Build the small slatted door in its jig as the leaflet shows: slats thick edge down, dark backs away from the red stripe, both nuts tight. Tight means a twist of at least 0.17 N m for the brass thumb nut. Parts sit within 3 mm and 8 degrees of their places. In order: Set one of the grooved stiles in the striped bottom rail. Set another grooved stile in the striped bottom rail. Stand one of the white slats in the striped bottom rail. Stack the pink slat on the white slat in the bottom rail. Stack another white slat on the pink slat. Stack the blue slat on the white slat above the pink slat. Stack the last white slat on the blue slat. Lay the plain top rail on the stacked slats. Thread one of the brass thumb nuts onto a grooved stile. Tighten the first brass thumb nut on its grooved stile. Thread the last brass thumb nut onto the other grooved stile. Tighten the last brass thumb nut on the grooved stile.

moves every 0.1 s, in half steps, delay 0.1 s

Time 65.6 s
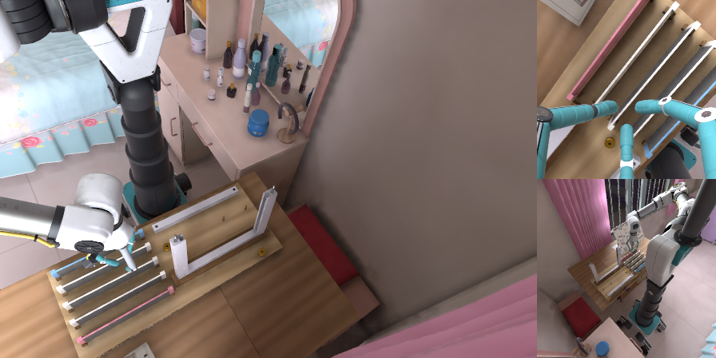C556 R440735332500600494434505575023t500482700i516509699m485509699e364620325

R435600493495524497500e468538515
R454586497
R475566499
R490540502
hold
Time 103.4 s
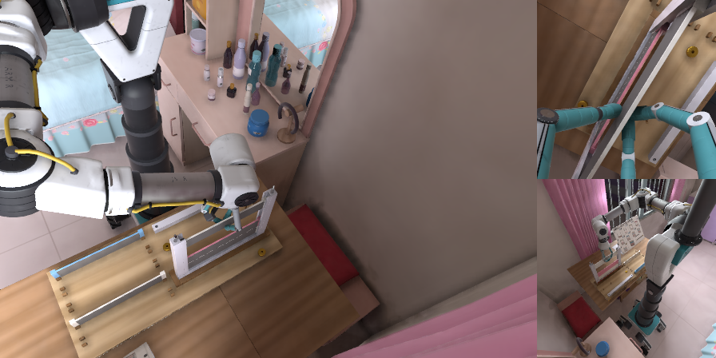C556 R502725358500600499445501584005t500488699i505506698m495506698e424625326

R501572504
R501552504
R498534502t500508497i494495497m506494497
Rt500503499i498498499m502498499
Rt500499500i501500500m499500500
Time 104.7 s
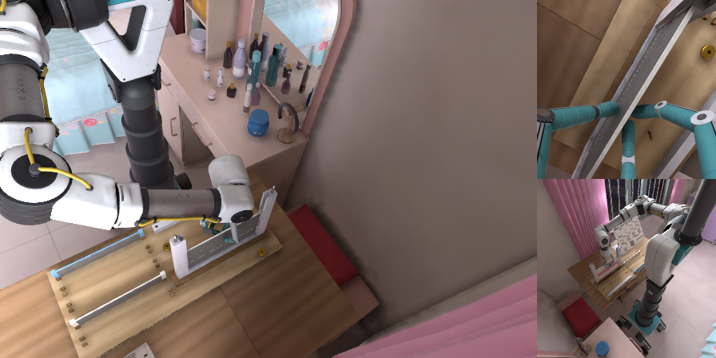C556 R502740359501600499445501584014t500484699i509508698m491508698e426634327

Ri503500501m497500501
hold
Rt500499500
hold
R500488502t500498500i502501500m498501500e502490500
R500472502
R501448504i501501500
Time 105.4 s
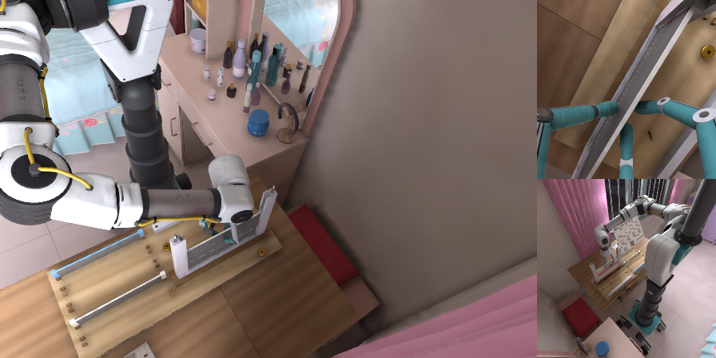C556 R502740359501600499445501584021t500483699i515508700m485508700e426634327

R497426505
R487424509
R472438514
R448468523
R421496532
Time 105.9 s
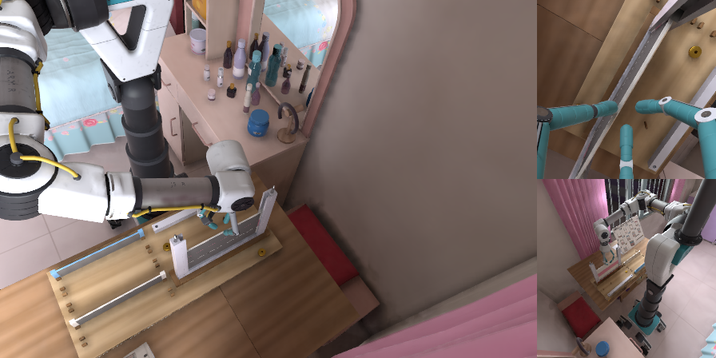C556 R500728359501600499445501584024t500482699i516509700m484509700e423626325

R398518539
R380530541e421506483
R372536534e413506485
R367538527
R365538517
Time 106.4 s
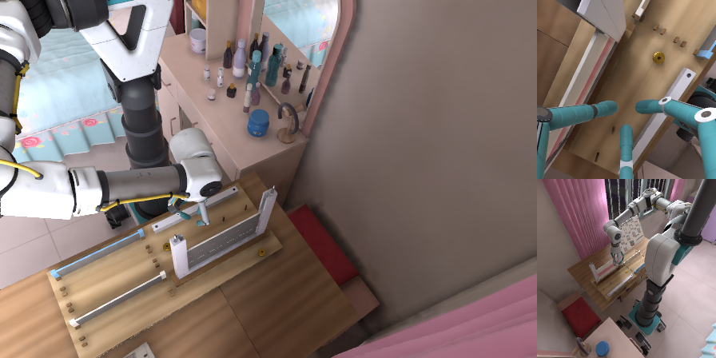C556 R480730366501600499445502584024t500482699i516509700m484509700e409626322

R365538507502500502500
R365538497
R365538489e367506511
R367538480e363498518
R369536469
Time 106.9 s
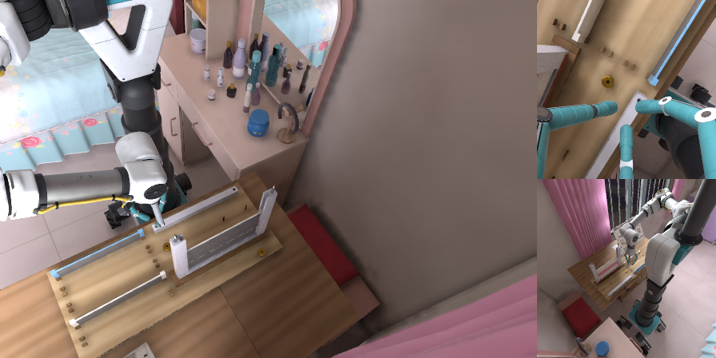C556 R451739366501600500445501584024t500482699i516509700m484509700e384628321

R373536458
R375536450500498502500e340510557
R387538447e357508560
R404540450e383514558
R429544461e418520547
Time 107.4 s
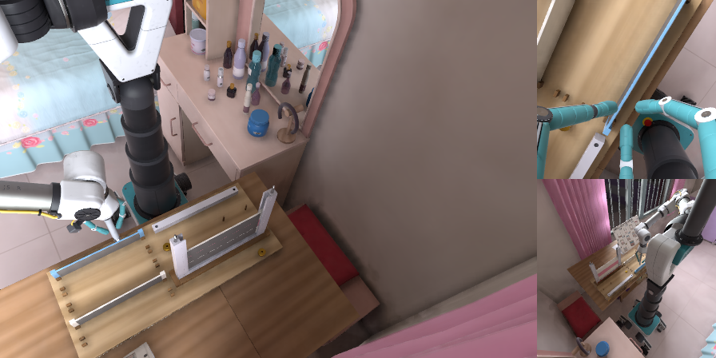C556 R425747357501600500445500583024t500482699i516509700m484509700e354629330

R456546476e453524530
R477540488
hold
R498510500
hold
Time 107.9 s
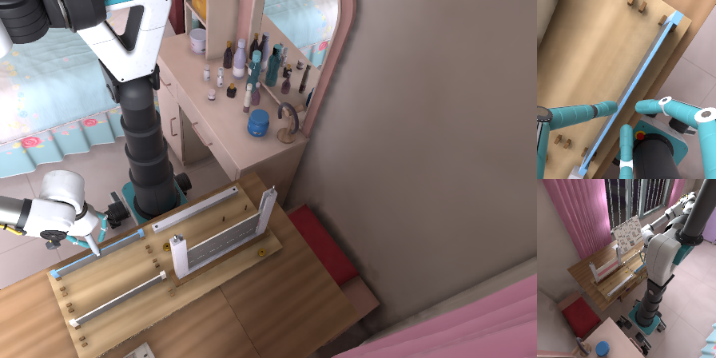C556 R415756352500600500445500583024t500482699i516509700m484509700e344632335

hold
hold
R503512504
R503530504
R503552504
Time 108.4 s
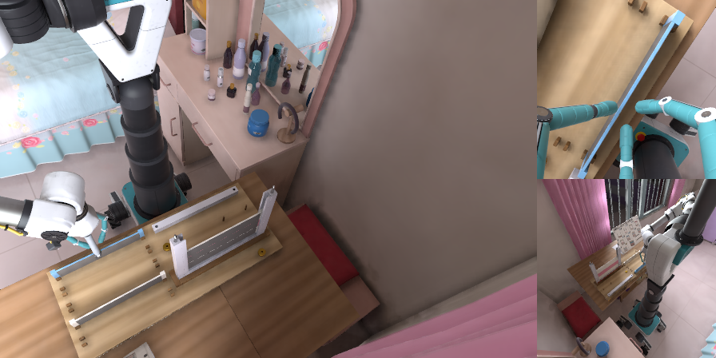C556 R415757351500600500445500583024t500482699i516509700m484509700e344633335

R500566502
R500566502
R500554502
R500534502
hold
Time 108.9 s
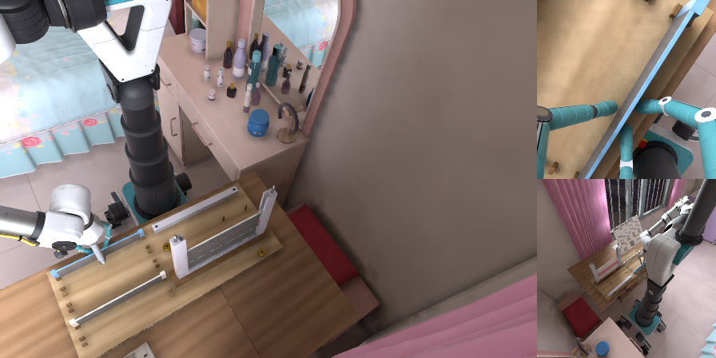C556 R415770352500600500445500583024t500482699i516509700m484509700e350639333

hold
Rt500502500i497498500m503499500
R501498504t500504500i495497500m504497500
Rm504497500
Rt500504501i495497500m504497500
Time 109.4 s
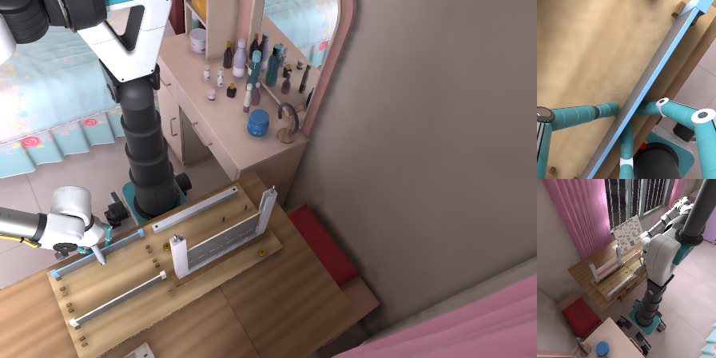C556 R415771351500600500445500583017t500485699i512507700m487507700e351640333

Rt500504501i495497500m505498500
Rt500501499i498499499m502499499
Rt500505497i495496497m505496497
Rt500509496i490493495m509493495
Rt500511496i488492495m511492495
Ri491492496m509492496
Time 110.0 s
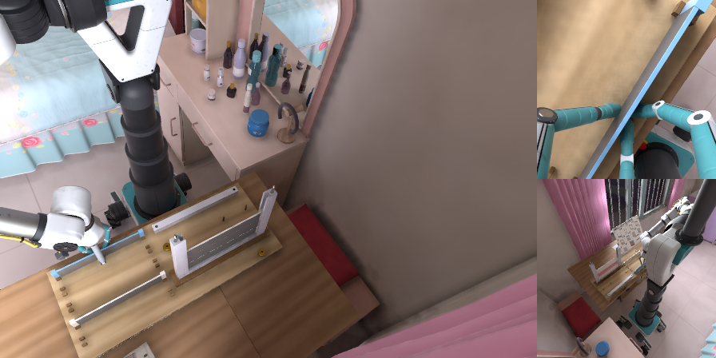C556 R415771351500600500445500583008t500487699i507505698m492505698e351640333

Ri491493496m510493496
hold
Rm509493496
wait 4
R500490502
R501478504
R503458505e480474504
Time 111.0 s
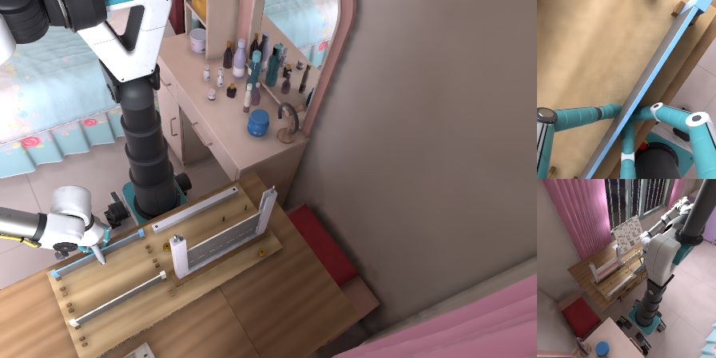C556 R415771351500600500445500583005t500488698i505505698m495505697e351640333

R506438509
R519426521
R535424540
R556424556500500502500
R578424562e565494468
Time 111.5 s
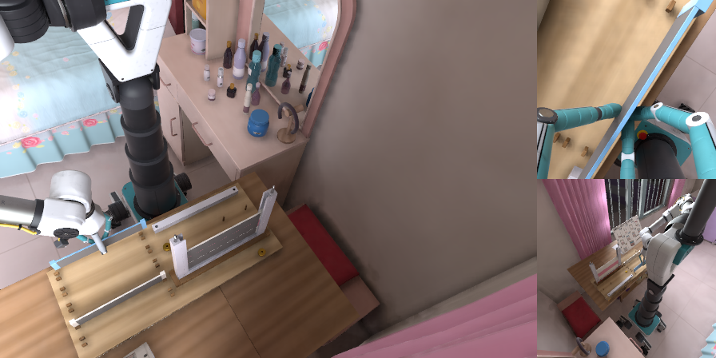C556 R419758355501600500445500583005t500488698i505505698m495505697e348635333

R596420558502500502500i491492496m508492497e584490461
R604416548502500502500
R609414535
R610412527502500502500
R612412520
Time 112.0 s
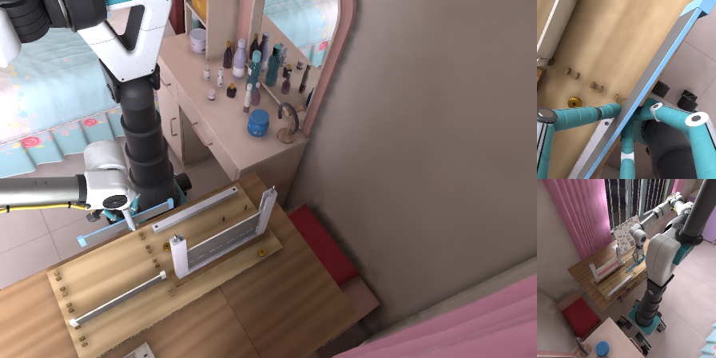C556 R439741365500600501445499583005t500487699i504505698m494505698e366634326

R613412516502500502500e602470479
R613412514e601464484
R615412511e602460489
R615412511502500502500
R614412509
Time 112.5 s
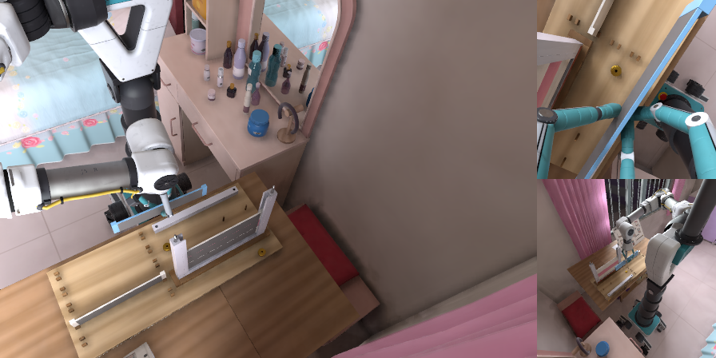C556 R462724368499600502445497583005t500487699i504505698m494505698e389628321

R613412506
R613412502
R613412491500500500500t500510497i492491496m508492496
R611416482
R601424467502500502500
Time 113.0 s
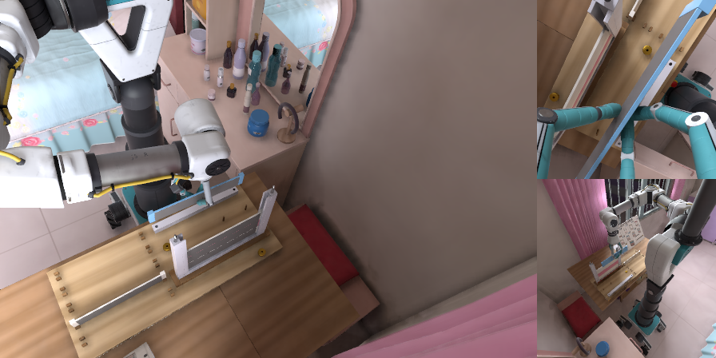C556 R485706367497600503445496583005t500487699i505505698m494505698e410620322

R588438460
R569464457
R546496466
R529522480
R514536491
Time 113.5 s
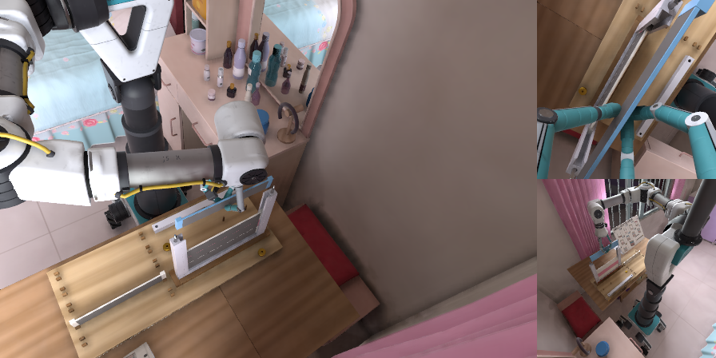C556 R501698359496600505445494583005t500487699i505504698m494504698e421616325

R506532499
R502520502
hold
hold
hold
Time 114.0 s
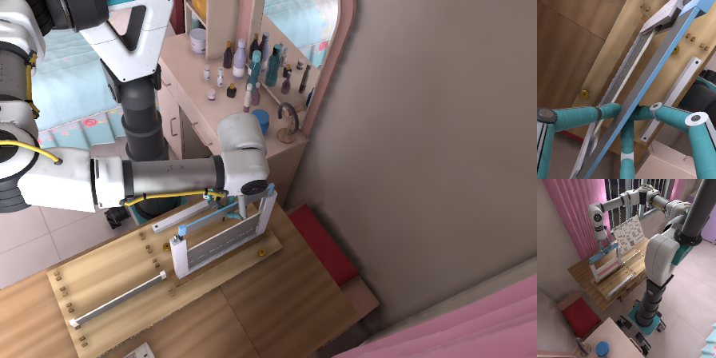C556 R502703358497600504445495583005t500487699i505504698m494504698e422619325

hold
R499502506496500493500e482496493
R498508509495498485500e472498491
R496510509497498484500
R497510507
R501510504
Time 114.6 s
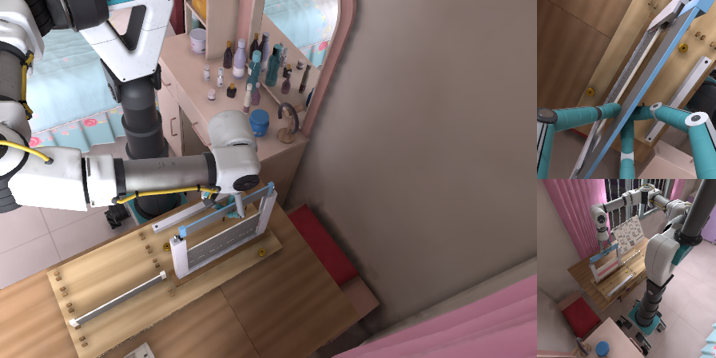C556 R502704359504600502444500583005t500487699i505504698m494504698e419619324

R502510502500500498500
R498508500
R494504501
R494506501
R498508502498500502500
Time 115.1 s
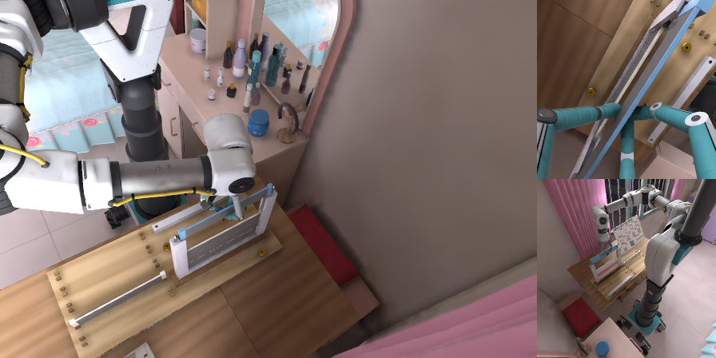C556 R502706359505600503444501583005t500487699i505504698m494504698e417620324

R503514504497500505500
R505516505497500507500
R503512504497500505500i493492496m508491495
R501506504
hold
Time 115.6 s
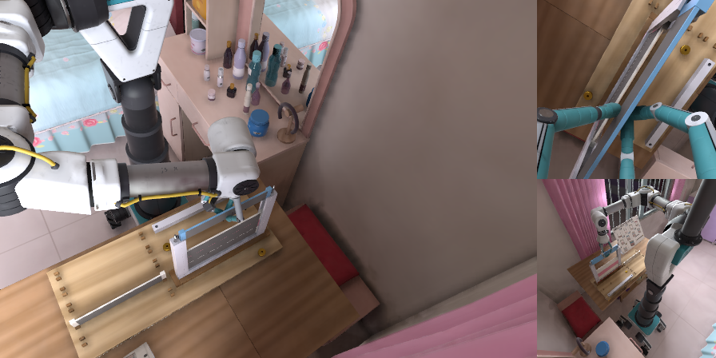C556 R502709359502600501444500583005t500487699i505504698m495504698e420621324

hold
hold
R501506504
R501516504
R499530504
R499538504
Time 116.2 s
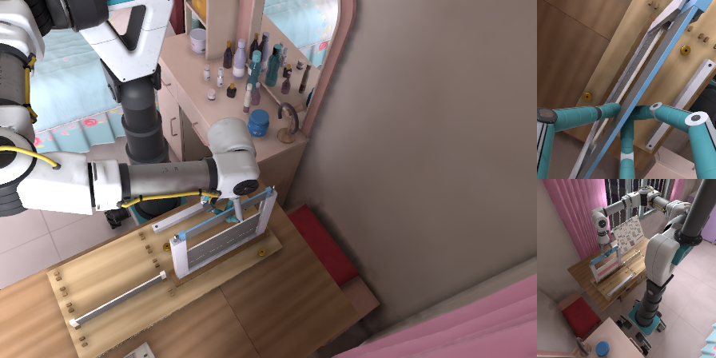C556 R502711359502600501444501583005t500487699i505504698m495504698e420622324

R499556504
R501568504
R501570504
R501562504
R500544502
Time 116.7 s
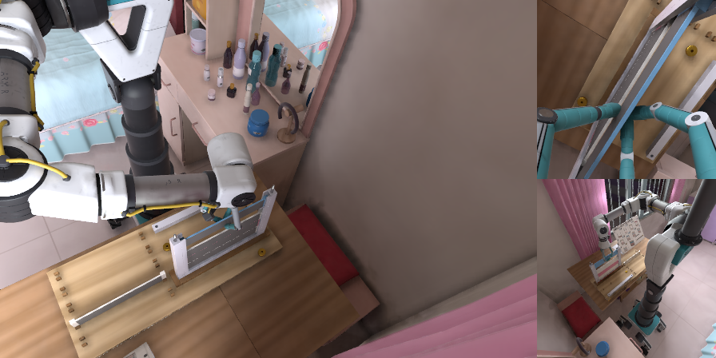C556 R502722359502600501444500583005t500487699i505504698m495504698e421628325

R498530502t500508497i495494497m505494497
Rt500503499i498498499m502498499
R501506504t500499500i501500500m499500500
Rt500499500i501501500m499501500
Rt500499500i502501500m498501500
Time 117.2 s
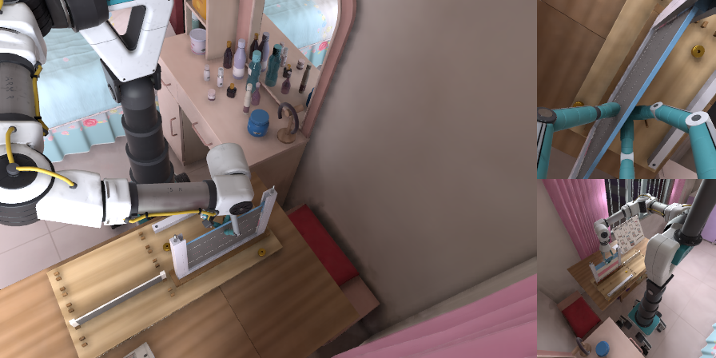C556 R502729359502600501444500583007t500485699i505505698m494504698e421632326

Rt500498500i502501500m498501500
Ri502501500m498501500
Ri502501500m498501500
Ri505502501m496502501
Rt500501500i505502501m496502501
Ri504501501m496501501
Ri503501501
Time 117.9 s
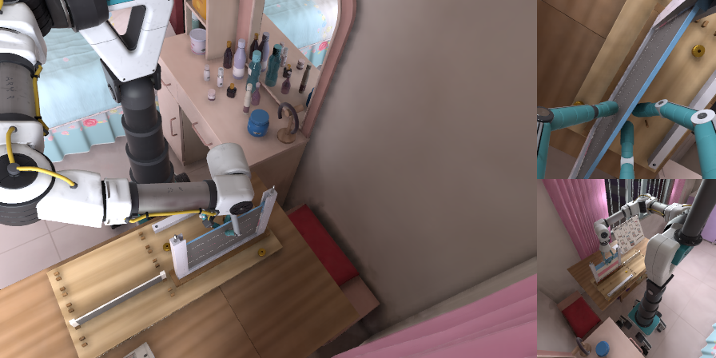C556 R502729359502600501444501583017t500483699i512508699m488508699e422632326

hold
Ri501500500
hold
R500488502t500498501i502501500m498501501
R500472502t500498500
R501448504m498501500
R499428504
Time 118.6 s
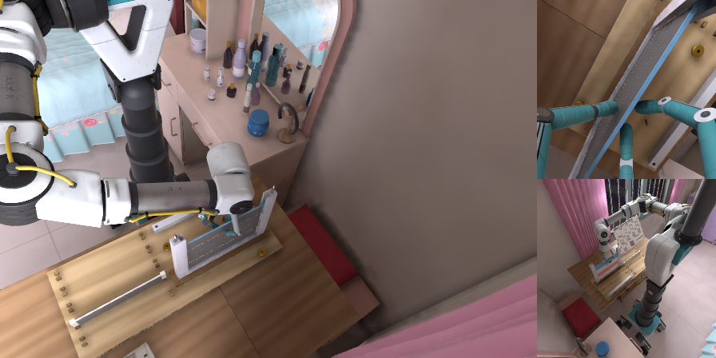C556 R502728359502600501444501583023t500482700i516509700m485508700e421631325

R489426506
R476438511e476460491
R453468518
R429496525
R406520529
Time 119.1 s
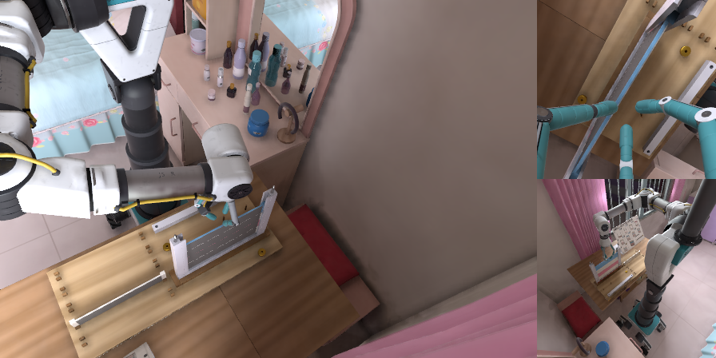C556 R498715360502600501444501583024t500482699i516509700m484509699e418624324

R390532533500502502500
R379540529
R376546521
R376550505500500502500
R377554488e382516502
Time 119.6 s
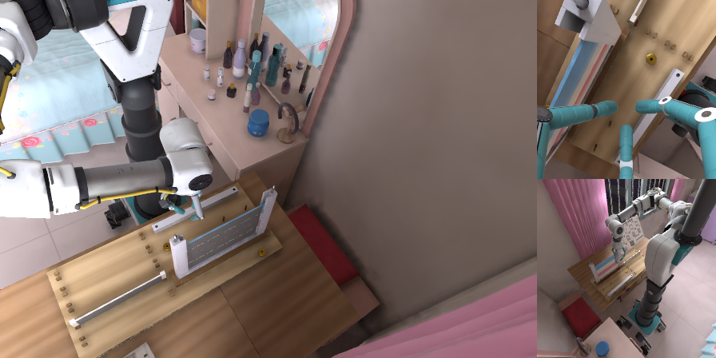C556 R476722365502600500445501583024t500482699i516509700m484509699e401626321

R383554469e377512509
R390556451498500502500e378510515
R401558434e380512520
R410556420e389508525
R424554407500500502500
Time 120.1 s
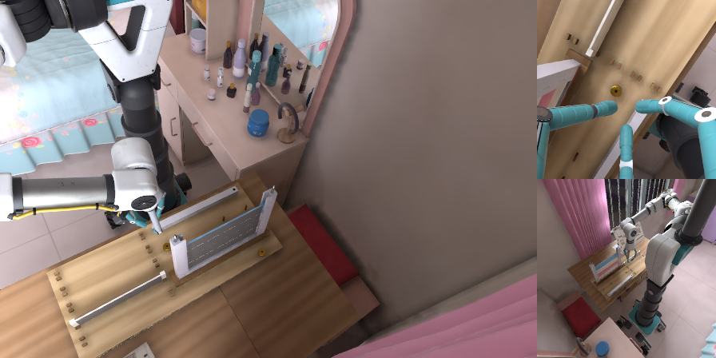C556 R452734358501600500444501583024t500482699i516509700m484509699e377629323

R438550396
R453546387
R462544381
R471542386
R476544401498502500500
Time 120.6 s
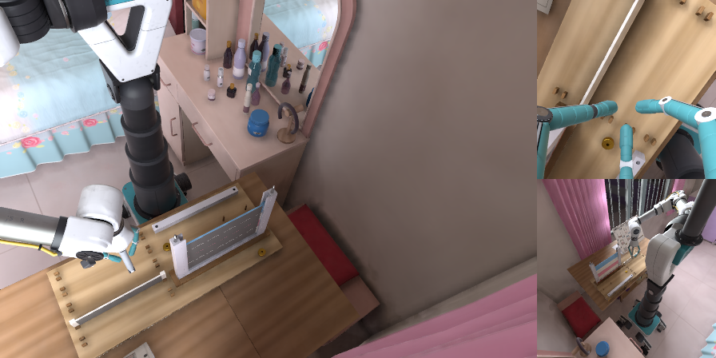C556 R439745336500600501444499583024t500482699i516509700m484509699e361631327

R483546428
R491548455e510512498
R496540478e512512498
R498524492498500500500
hold
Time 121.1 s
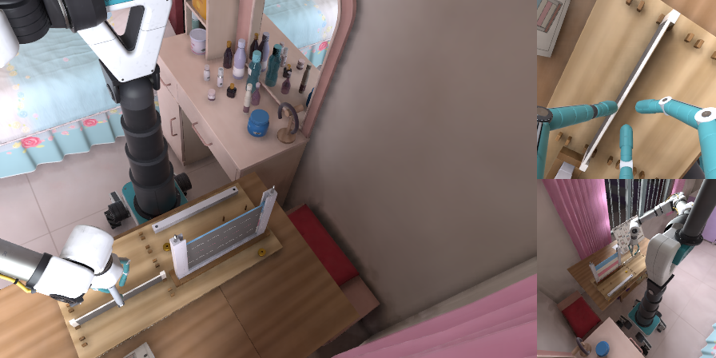C556 R436755321500600501445499584024t500482699i516509700m484509699e361634327

hold
R501498504
hold
R501500504
R501512504
R502528502
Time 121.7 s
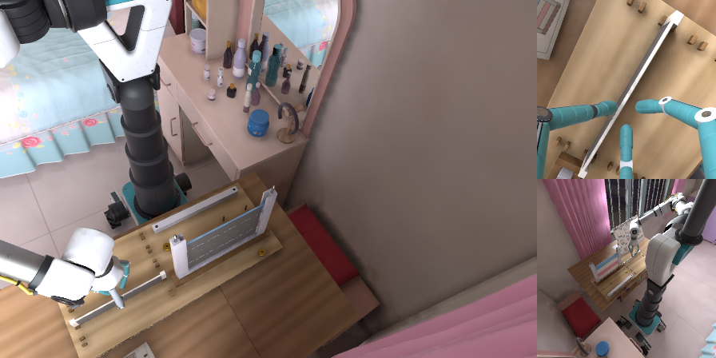C556 R436756320500600500445500584024t500482699i516509700m484509699e362634327

R502550502
R500566502
R501566504
R499556504
R500534502
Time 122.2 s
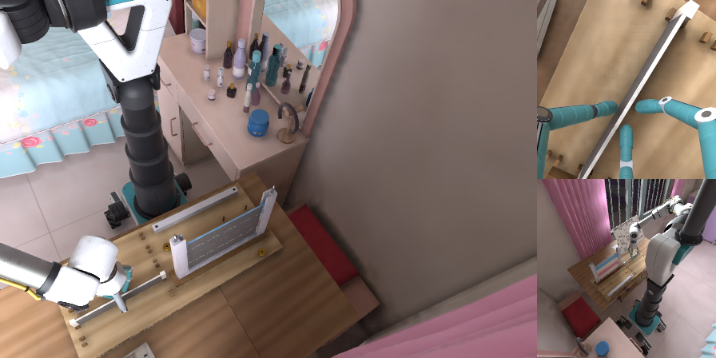C556 R436766320500600501445499584024t500482699i516509700m484509699e366639327

hold
hold
R501498504t500502500i497498500m502499500
Rt500504500i495497500m504498500
Rt500504500
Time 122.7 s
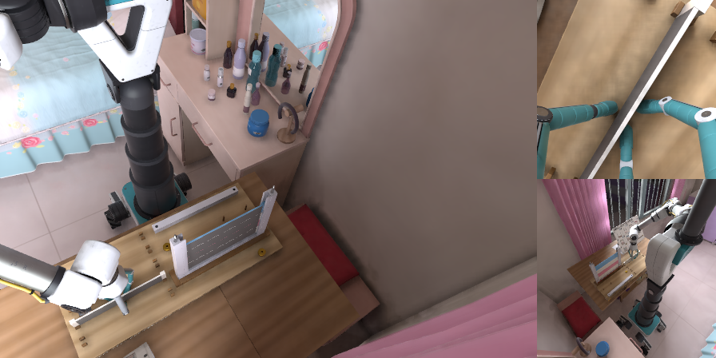C556 R436771320500600500445500584023t500482699i515509700m484509699e367642327

Rt500504500i495497500m504498500
Rt500504500i495497500m504498500
Rt500499500i499499499m504498500
Rt500501500i498498499m501499500
Rt500506498i493495497m505496498
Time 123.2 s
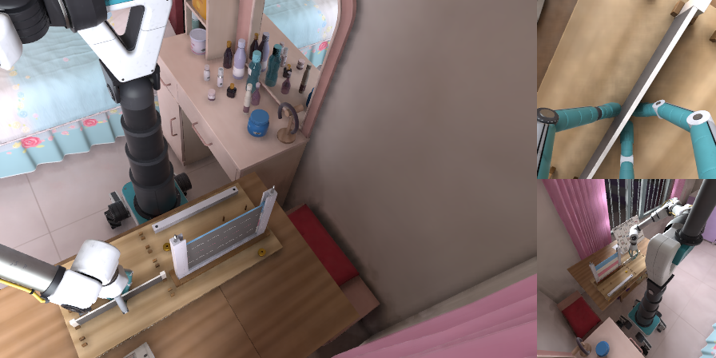C556 R436771320500600500445500584012t500486700i510506700m491506700e367642327

Rt500511496i488492495m509494495
Rt500512496i487491495m511492495
Rt500512496i491491496m508493496
Ri493491496m507492497
Rt500511496m506492497
Ri493490496
hold
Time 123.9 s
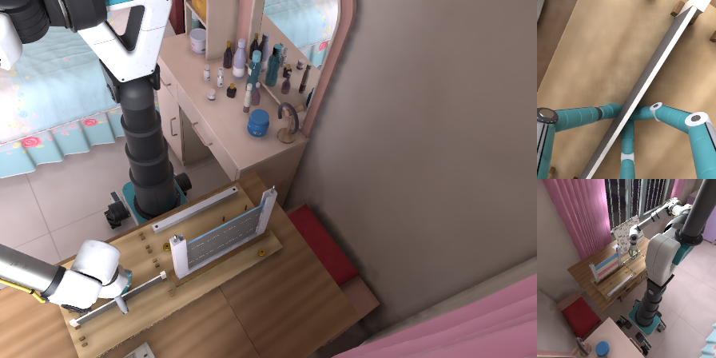C556 R436771320500600500445500584005t500487699i505505698m494505698e367642327

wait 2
Ri494490496m505491497
R500490502
R500478502
R501458504i495490497
R500440510
R499432527
R496434550i489493495m509494496e472466504
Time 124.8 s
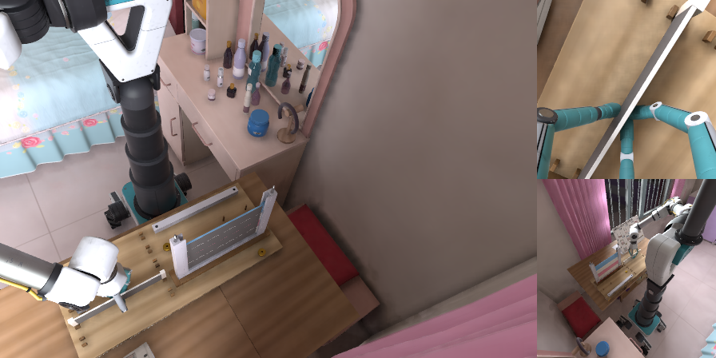C556 R436766321500600500445500584005t500487699i505504698m494504698e365639327

R496440578
R496444603
R505440613502500502500
R521432614
R543422603
